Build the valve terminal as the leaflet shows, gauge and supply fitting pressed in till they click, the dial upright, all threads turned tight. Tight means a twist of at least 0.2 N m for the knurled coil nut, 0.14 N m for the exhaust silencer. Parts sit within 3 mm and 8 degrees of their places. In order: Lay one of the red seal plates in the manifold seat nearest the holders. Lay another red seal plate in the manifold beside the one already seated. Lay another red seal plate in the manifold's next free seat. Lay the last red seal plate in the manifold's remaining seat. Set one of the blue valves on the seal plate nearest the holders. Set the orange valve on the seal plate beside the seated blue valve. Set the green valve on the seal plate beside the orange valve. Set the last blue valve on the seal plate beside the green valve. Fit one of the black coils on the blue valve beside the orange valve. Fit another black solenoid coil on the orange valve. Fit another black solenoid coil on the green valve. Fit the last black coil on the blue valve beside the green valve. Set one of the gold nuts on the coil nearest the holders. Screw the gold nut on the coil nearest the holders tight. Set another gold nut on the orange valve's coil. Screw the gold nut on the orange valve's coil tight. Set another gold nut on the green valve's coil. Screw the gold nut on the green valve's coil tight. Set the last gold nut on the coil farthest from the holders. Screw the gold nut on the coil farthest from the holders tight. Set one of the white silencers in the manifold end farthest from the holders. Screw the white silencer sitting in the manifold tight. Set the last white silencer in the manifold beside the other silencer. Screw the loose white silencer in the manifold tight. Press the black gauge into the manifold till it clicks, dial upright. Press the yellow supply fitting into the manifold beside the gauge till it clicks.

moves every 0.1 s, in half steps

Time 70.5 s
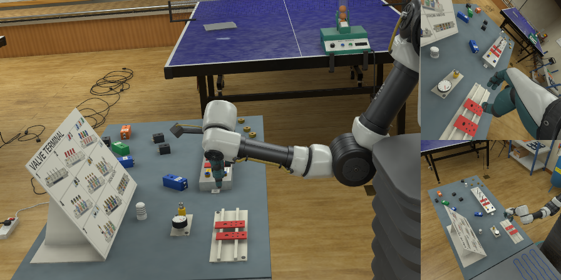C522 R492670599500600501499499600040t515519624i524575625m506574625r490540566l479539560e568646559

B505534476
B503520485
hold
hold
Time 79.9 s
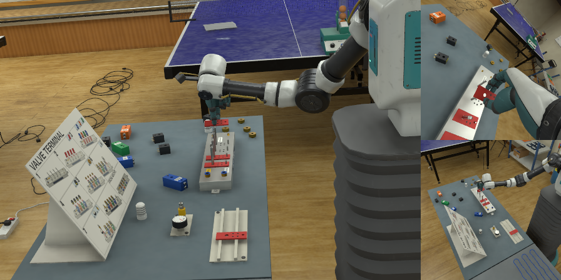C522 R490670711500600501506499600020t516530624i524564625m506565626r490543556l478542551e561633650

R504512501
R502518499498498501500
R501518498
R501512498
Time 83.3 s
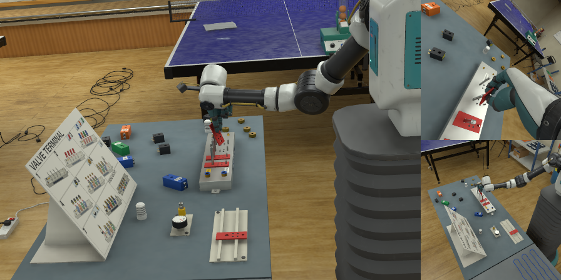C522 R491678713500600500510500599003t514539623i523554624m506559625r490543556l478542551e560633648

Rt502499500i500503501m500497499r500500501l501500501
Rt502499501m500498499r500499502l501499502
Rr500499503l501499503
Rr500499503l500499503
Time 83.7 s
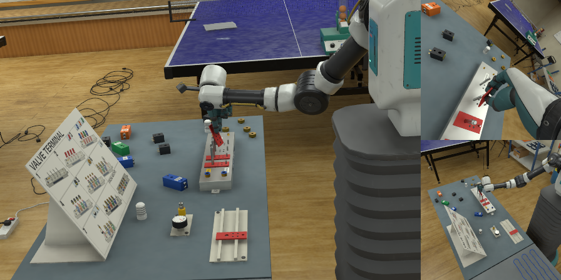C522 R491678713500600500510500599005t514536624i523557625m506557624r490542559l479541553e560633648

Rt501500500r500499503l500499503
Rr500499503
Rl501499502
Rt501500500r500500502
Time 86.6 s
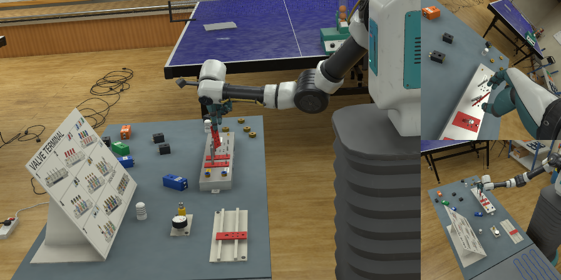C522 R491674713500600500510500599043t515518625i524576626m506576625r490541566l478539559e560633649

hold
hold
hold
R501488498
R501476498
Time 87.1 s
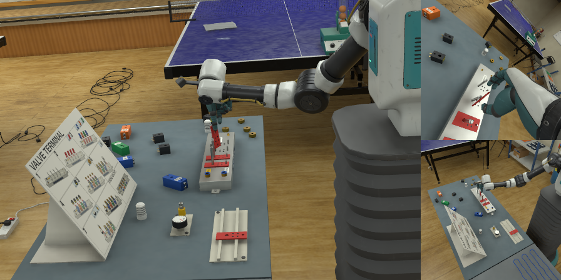C522 R491674713500600500510500599045t515516625i524577626m506576625r490541566l478539559e560633649

R502468499
R501468498
R503474497
R501482498
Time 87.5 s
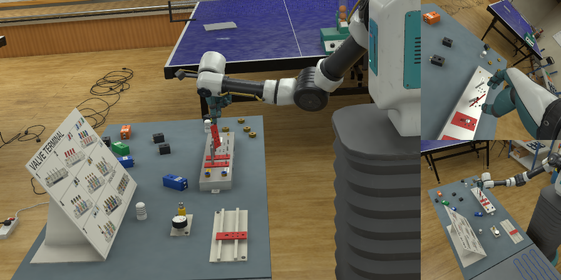C522 R491668713500600501510499599045t515516625i524577626m506577625r490541566l478539559e560632651

R502488499
hold
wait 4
R501496496
R496496493500498500500 B500500498
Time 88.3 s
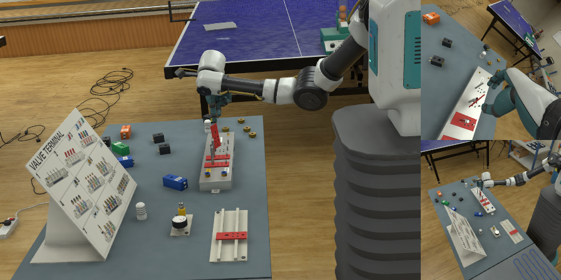C522 R491667713500600500510500599045t515516625i524577626m506577625r490541566l478539559e560632651

R491496490 B500500495
R486496487500498500500 B500500493
R481496482500496500500 B500500491
R478496479500494500500 B500500488
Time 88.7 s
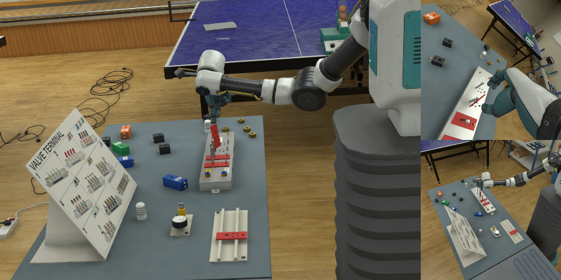C522 R490667712500600500510500599045t515516625i524577626m506577625r490541566l478539559e559631650

R473496476501494502500 B500500486
R468496473501494502500 B500500485
R465496470500492500500 B500500483
R462496467500492500500 B500500481
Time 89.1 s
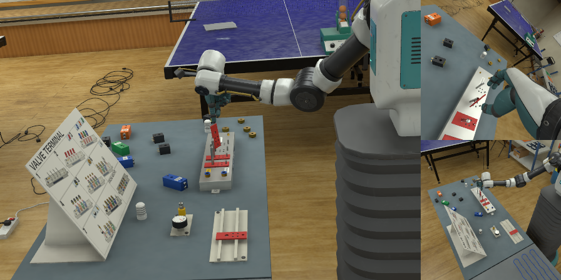C522 R490667712500600500510500600045t515516625i524577626m506577625r490541566l478539559e557631647

R460496465500492500500 B500500480
R455496464500492500500 B499500479
R455494462500490500500 B499500478
R454494461501490502500 B500500477
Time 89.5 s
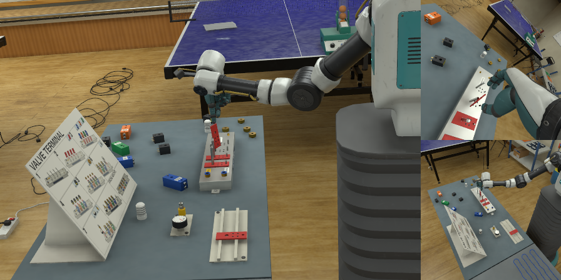C522 R490667712500600500510500600045t515516625i524577626m506577625r490541566l478539559e556629644

R452496459502490501500 B500500476
R450498460500490500500 B500500477
R452496459500490500500 B500500477
R454494461500492500500 B500500477
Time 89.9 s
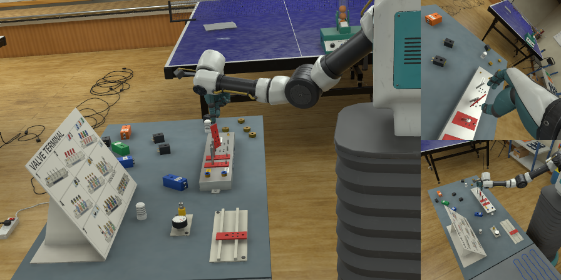C522 R490667712500600500509500600045t515516625i524577626m506577625r490541566l478539559e554626641

R454496461500492500500 B500499477
R457494464501492502500 B500499479
R458494466501490502500 B500500480
R460496467500492500500 B499500481
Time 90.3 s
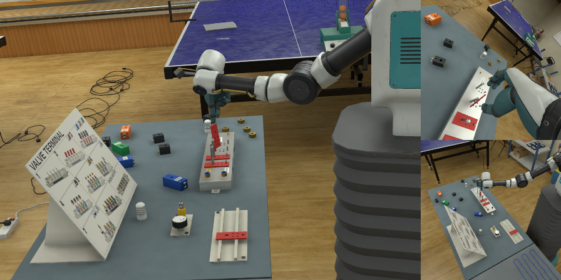C522 R490667712500600500510500600045t515516625i524577626m506577625r490541566l478539559e553623639

R464496468500492500500 B499500482
R469496471500494500500 B500500484
R473496476500494500500 B500500486
R474496480 B500500488
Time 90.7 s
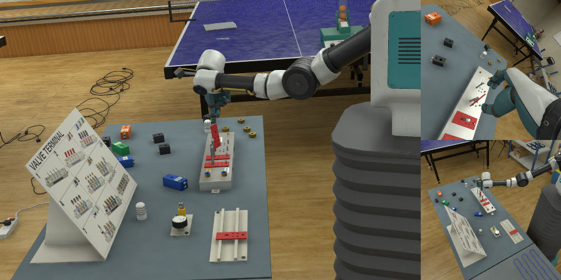C522 R490667712500600500510500600045t515516625i524577626m506577625r490541566l478539559e553619638

R481496482502496501500 B500500490
R486496485 B500500492
R491496490500498500500 B500500495
R496494493 B500500497
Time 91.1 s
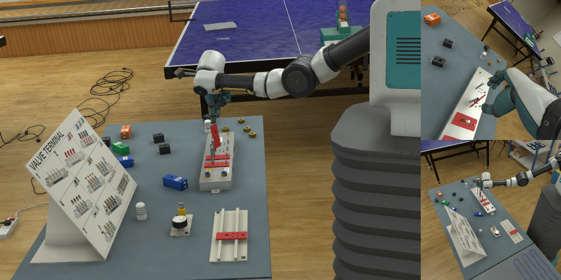C522 R490667712500600500510500599045t515516625i524577626m506577625r490541566l478539559e552618638

hold
hold
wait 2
R501494498
Re499506502
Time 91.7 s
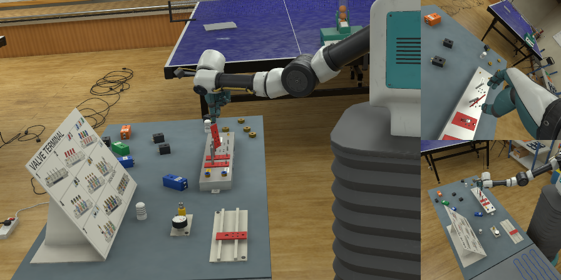C522 R490667712500600500510500599045t515516625i524577626m506577625r490541566l478539559e552618638

hold
Re499518502
Re499520502
Re499528502
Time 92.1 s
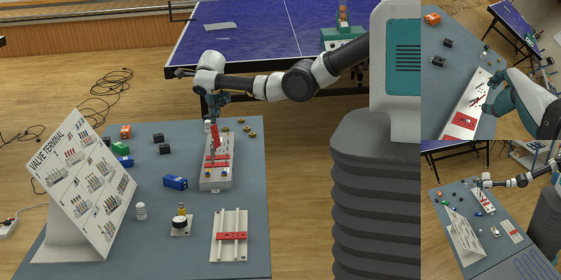C522 R490667712500600500510500599045t515516625i524577626m506577625r490541566l478539559e552621638

R501490498e499526504
Re497528505
Re495530505
Re495534505
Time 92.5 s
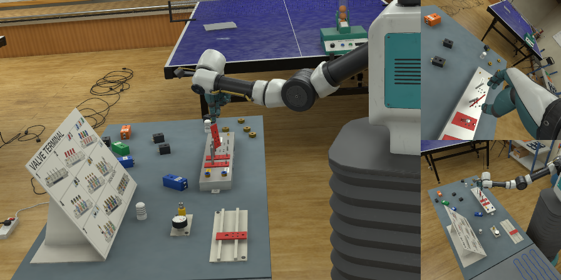C522 R490667712500600500510500599045t515516625i524577626m506577625r490541566l478539559e552628639

Re493536506
Re493536506
Re491536506
R501492498e492534508
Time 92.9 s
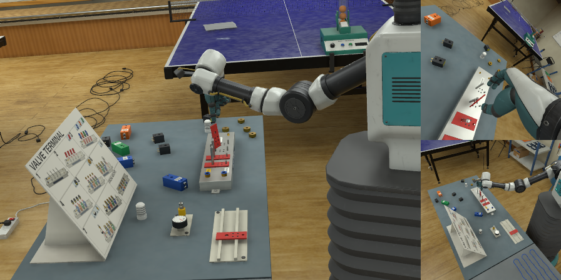C522 R490667712500600500510500599045t515516625i524577626m506577625r490541566l478539559e551637640

Re492534508
Re490534509
Re488534509
Re488534509
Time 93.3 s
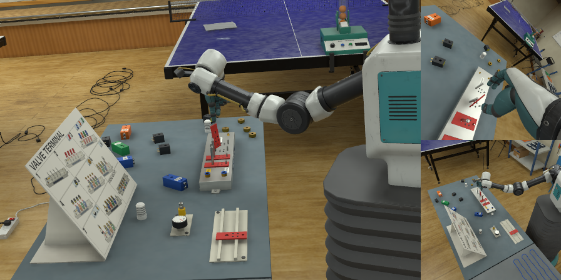C522 R490667712500600500510500599045t515516625i524577626m506577625r490541566l478539559e548645641

Re488534509
R503494497e486532510
R503496497e486532510
Re484530510
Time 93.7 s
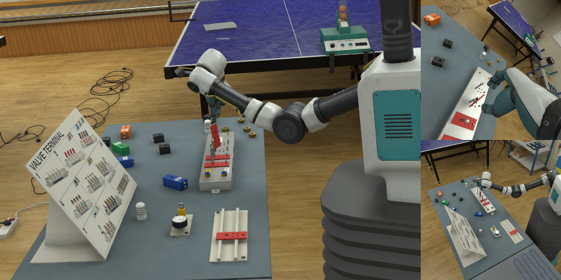C522 R490667712500600500510500599045t515516625i524577626m506577625r490541566l478539559e546652643

Re486528510
R501496498e486524508
Re488520508
Re489518507
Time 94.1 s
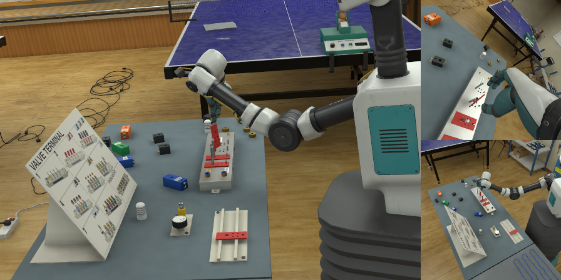C522 R490667712500600500510500600045t515516625i524577626m506577625r490541566l478539559e543658644

R501498498e489516507
Re491514506
hold
Re495506503
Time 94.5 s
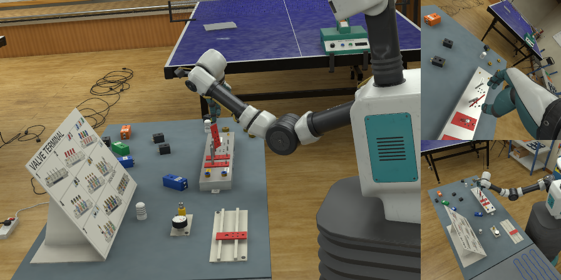C522 R490666712500600500510500600045t515516625i524577626m506577625r490541566l478539559e541661645

hold
hold
hold
hold
hold
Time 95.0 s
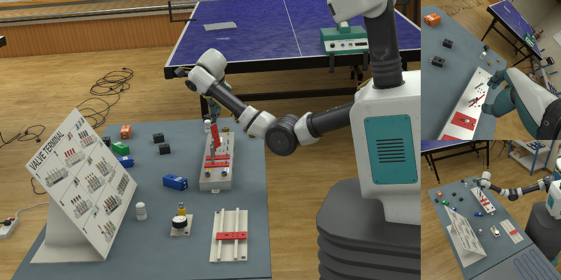C522 R490667712500600500510500599045t515516625i524577626m506577625r490541566l478539559e540662646

hold
R504500493501502504500
R510498489505504511500
R517498485508506521500
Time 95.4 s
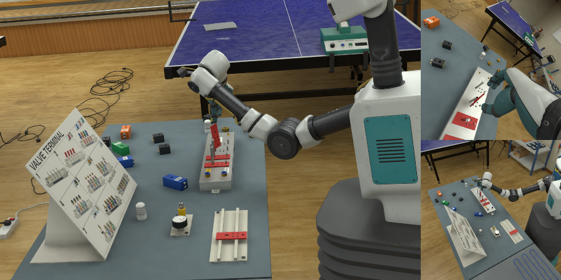C522 R491667711494600503512498599045t515516625i524577626m506577625r490541566l478539559e542664645

R521496480512508528500
R527496476513510532500
R526498474513510534500
R526498474514512536500
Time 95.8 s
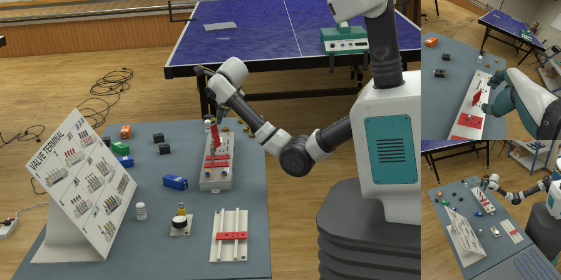C522 R496666707471595514520492598045t515516625i524577626m506577625r490541566l478539559e549677642

R525500477512512536500
R521502480511510534500
R518506483513510534500
R514510484513512534500
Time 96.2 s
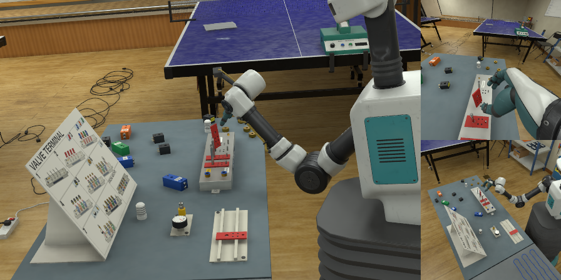C522 R499667704451584524530489595045t515516625i524577626m506577625r490541566l478539559e558688637

R513514486513512534500
R510516489513510534500
R506520492514510536500
R502522493514510536500
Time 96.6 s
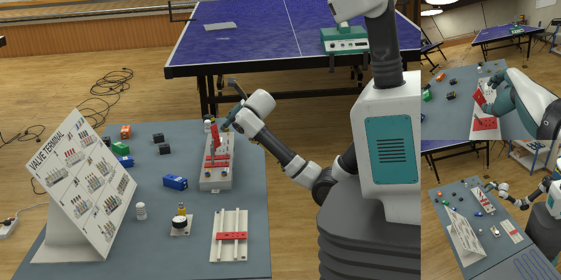C522 R500671703433563538541489590045t515516625i524577626m506577625r490541566l478539559e569698630

R501524496513510534500
R499524498513512534500
R498526499514512536500
R498526499514510536500
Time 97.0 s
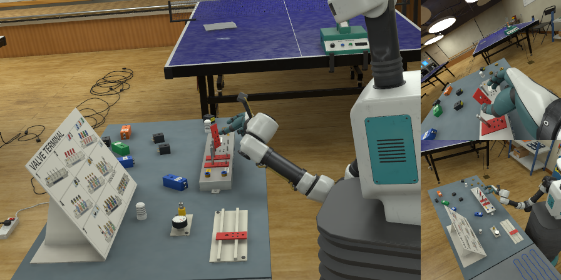C522 R499676703423540550551492585045t515516625i524577626m506577625r490541566l478539559e578703623

R498526499513510534500
R498524499511510532500
R497520497510508528500
R497512497508506521500
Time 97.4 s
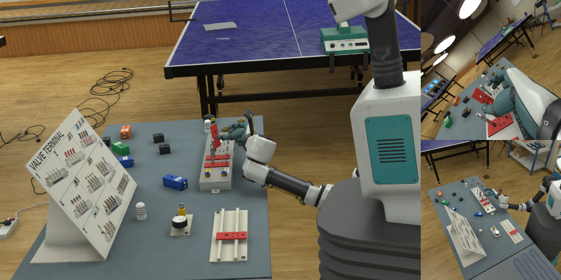C522 R498681703420518558558497581045t515516625i524577626m506577625r490541566l478539559e584705621

R499506498505504511500
R501500498502500506500
R501498498
hold
hold
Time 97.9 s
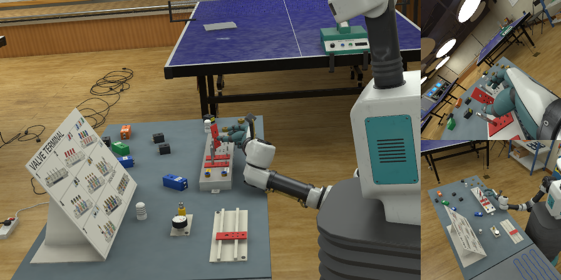C522 R498681703420515558559498581045t515516625i524577626m506577625r490541566l478539559e585706621

hold
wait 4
R504494499
hold
hold
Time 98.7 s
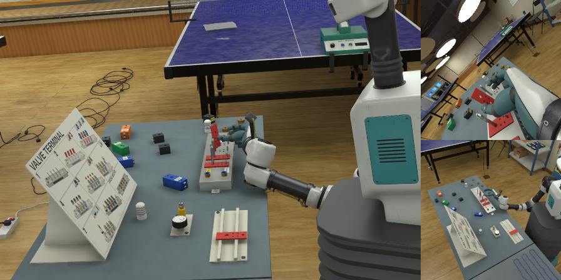C522 R498681703420515558559498581045t515516625i524577626m506577625r490541566l478539559e585706621

hold
R490504509
R478508518501500502500
R475508521
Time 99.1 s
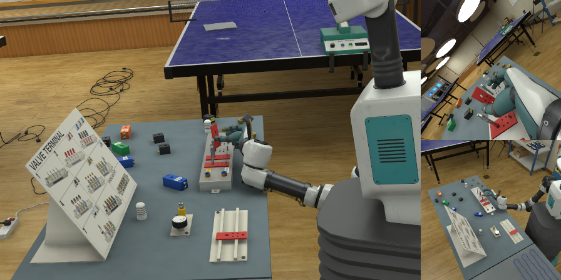C522 R496682706420514558559498581045t515516625i524577626m506577625r490541566l478539559e584705623

R477506516498500501500
R499496498500500500500
hold
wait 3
R499492498496500499500t500504500i500498500m500499500
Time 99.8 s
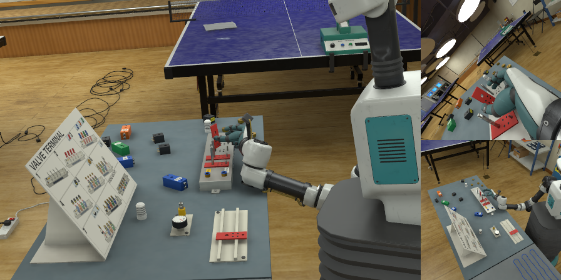C522 R496682706420514558559498581045t515516625i524577626m506577625r490541566l478539559e583705623

R498488501491498498500t501509499i500496499m500496499r500500499l501500499
R497486503489498497500t500504499i500498499m500498499r500499500l501500500
R495490503491498496500t501508498i500496499m500496499r500500499l500500499
R490492503493500498500t500498500i500499500m500500501r500500501l500500501
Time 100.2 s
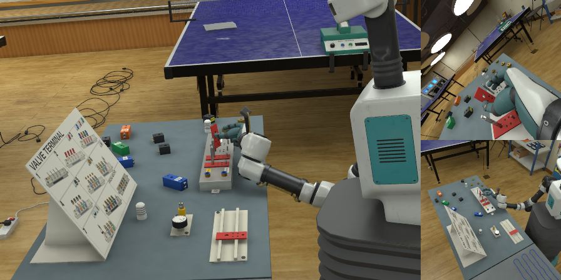C522 R495681707420520556558503582035t515523624i524574625m506574625r490540565l479539559e580704624

R489496505m500500501
R489500505i500501501
R489502507
R489500507500498500500
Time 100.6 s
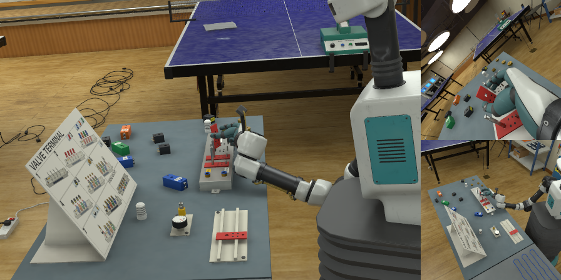C522 R492681708420521556558504581037t515521624i524574625m506574625r490540566l479539560e578703625

R491500505
R492500502
R496498501
hold
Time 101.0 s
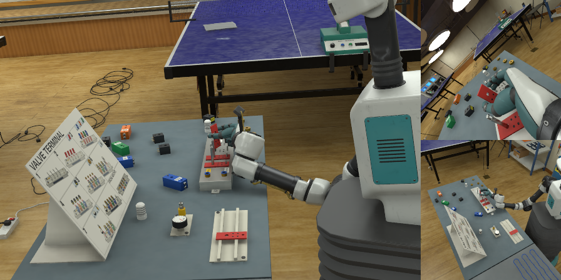C522 R490682710420521555557504582038t515521624i524574626m506574625r490540566l479539560e577702626

hold
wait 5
Rt500512500i500487500m500488500
hold
Rt500508500i500494499m500492499
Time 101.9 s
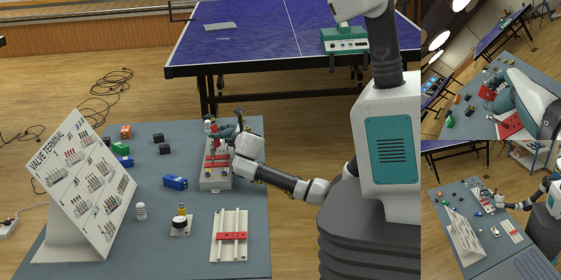C522 R490682710420521555557504582028t515524625i524567626m506568627r490540566l479539560e577702626

Rt501506498i499500498m500500498r500500499l500500499
Rt502513496i499498498m500498497r500500497l500500497
R499496498t502518495i499494498m499495497l501500497
R503494495t501515496m499493497r500500497
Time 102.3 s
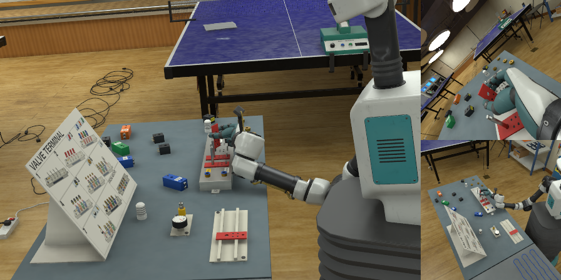C522 R490682710419521555557504582027t516526624i524568625m506569625r490540564l479539558e577702626

R510490491499500498500t501516496i499490498m499490497r500500497l501501497
R514480490497498490500t501515496m500490497r500500497
R511464495494492479500i499493499r500500497
R504458499492488469500t500507498i499496499m500496499r500500497l500500498
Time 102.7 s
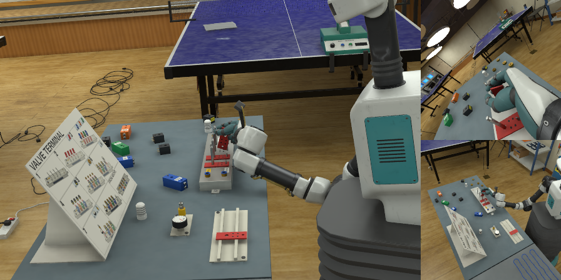C522 R492680709420526554556503583006t516539621i523560624m506561623r490540561l479540555e576702626

R500458500491486465500t500504499i500497499m500497500l500500498
R500464500488486464500t499489504i501504502m500505503r500500506l500499505
R498470501488488464500t499494503i501502502m500502502r500500506l500499505
R498478501491488465500t499492503i501502502m501501502r499500506l500499505
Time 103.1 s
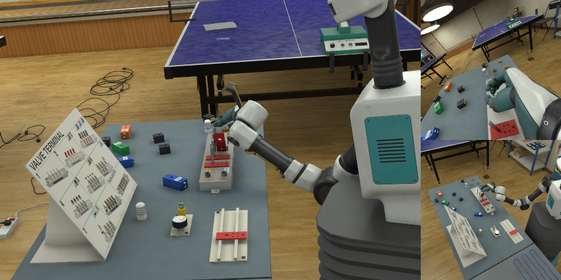C522 R492673709425550543548497588007t516538622i523560624m506561624r491540562l479539556e569697631

R498486499494492479500t500502500m500498500
Rt499498501m500500501r500500501l500500501
R501498498m500500501
R501496498
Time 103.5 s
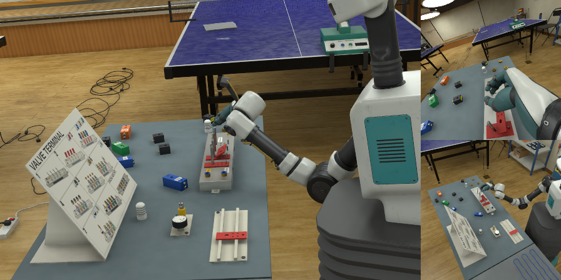C522 R492672709430561537543495590011t515534624i524560625m506561625r490540566l479539559e566695633

hold
hold
hold
hold
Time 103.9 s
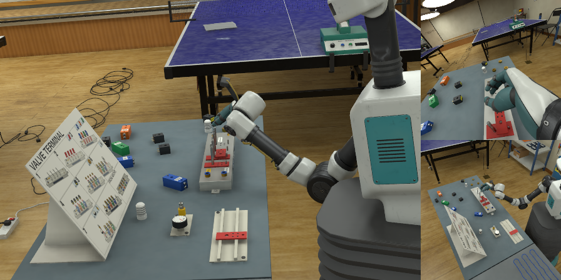C522 R492672709430561537543494590011t515534624i524560625m506560626r490540566l479539559e566695633

R500494494498496492500
R502494491495490483500
R503490487489484468500
R502490483486478456500
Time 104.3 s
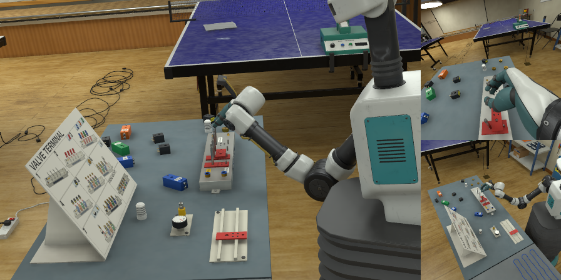C522 R492672707436571530536493593011t515534624i524560625m506560626r490540566l479539559e563693635

R501490479484472448500
R501492479483472445500
R501490479485474450500
R499492482486478456500
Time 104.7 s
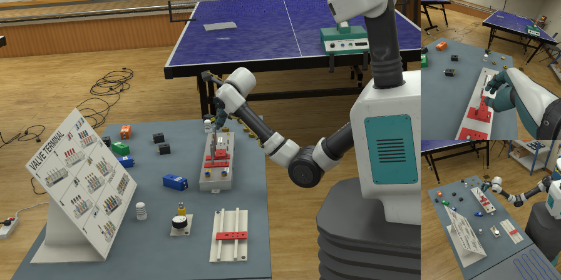C522 R493671703460591511517495598011t515534624i524560625m506560626r490540566l479539559e553683639

R500494485490484470500
R502494491493490481500
hold
hold
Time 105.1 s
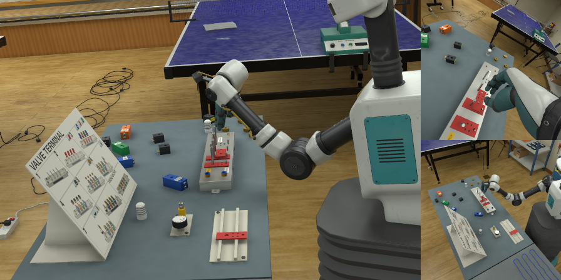C522 R494671701479598501506501600011t515534624i524560625m506560626r490540566l479539559e549678640

R501496498502500499500
hold
hold
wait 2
R499496496
